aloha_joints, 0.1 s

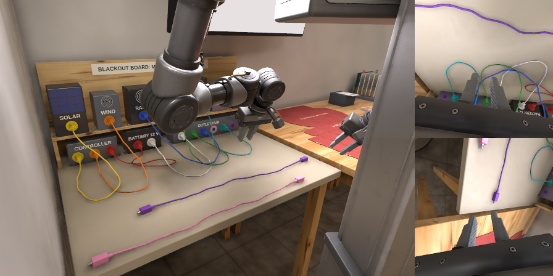R joints 22 41 -85 114 12 -55 111, 379 -144 98, 53 28 -80, 39 76 52, 28. L joints 12 22 -50 110 -19 -95 94, 414 162 120, 38 19 -91, -42 91 1, 25. Torso joints 917. Base. Camera -381 305 437, 93 -2 -38, -1 -100 2
[0.204, 0.377, -0.874, 1.921, -0.329, -1.662, 1.641, 0.23, 0.381, 0.716, -1.483, 1.988, 0.214, -0.967, 1.946, 0.25, 0.917, 0.000, 0.000, 0.000]

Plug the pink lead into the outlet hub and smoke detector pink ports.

[0.056, 0.418, -0.745, 1.980, -0.252, -1.656, 1.628, 0.23, 0.387, 0.628, -1.440, 1.970, 0.084, -1.137, 2.036, 0.25, 0.917, 0.000, 0.000, 0.000]
